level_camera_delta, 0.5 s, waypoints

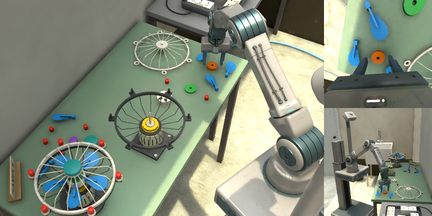R 211 1166 1211, 0 100 0, -100 0 3, 61. Base. Camera 1199, 0 77 64, 100 0 0

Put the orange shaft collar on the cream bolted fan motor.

R500518501500499500500 B500500500
